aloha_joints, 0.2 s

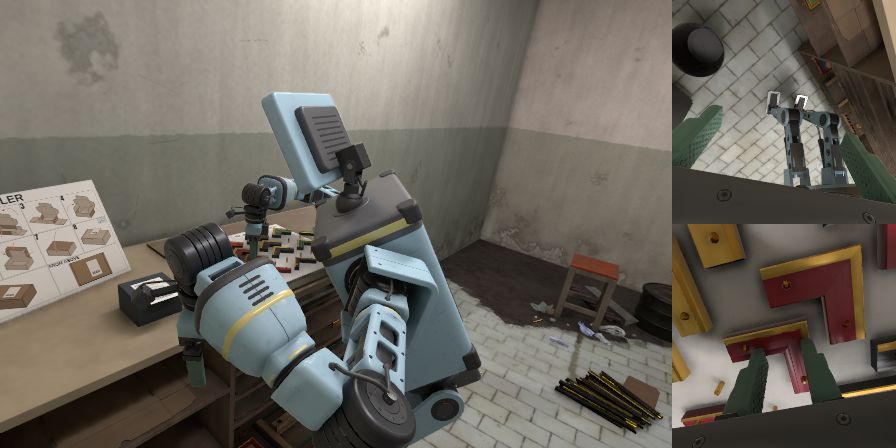R joints 119 64 -81 128 -87 96 61, 406 -278 912, 1 0 -100, 5 -100 0, 32. L joints 132 84 -72 118 -62 105 -138, 369 382 1043, 1 -26 -97, 0 -97 26, 110. Torso joints 356. Base. Camera 212 941 1486, -5 -94 -34, -99 2 11
[2.298, 1.467, -1.257, 2.058, -1.090, 1.831, -2.416, 1.00, 2.070, 1.122, -1.417, 2.232, -1.515, 1.675, 1.061, 0.29, 0.356, 0.000, 0.000, 0.000]

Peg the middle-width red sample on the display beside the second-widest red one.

[2.300, 1.463, -1.255, 2.055, -1.089, 1.833, -2.413, 1.00, 2.073, 1.116, -1.416, 2.230, -1.509, 1.689, 1.065, 0.29, 0.355, 0.000, 0.000, 0.000]
